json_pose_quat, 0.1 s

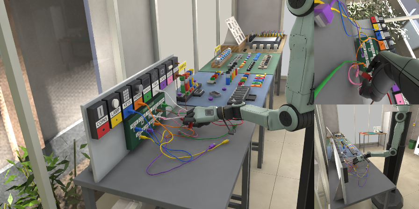R 302 -483 899, 37 -72 -58, 89 9 45, 13, tips 22 33 128, 23 79 130, 8 52 90, -13 48 80. Base. Camera 825 767 1550, -26 -89 -36, -95 31 -8
{"arm": {"position": [0.302, -0.483, 0.899], "rotation": [0.443, 0.665, 0.590, -0.115], "gripper": 0.013, "thumb": [0.022, 0.033, 0.128], "index": [0.023, 0.079, 0.130], "middle": [0.008, 0.052, 0.090], "ring": [-0.013, 0.048, 0.080]}, "base": [0.000, 0.000, 0.000]}

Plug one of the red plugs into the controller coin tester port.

{"arm": {"position": [0.302, -0.485, 0.898], "rotation": [0.444, 0.662, 0.594, -0.108], "gripper": 0.006, "thumb": [0.022, 0.038, 0.128], "index": [0.023, 0.075, 0.130]}}
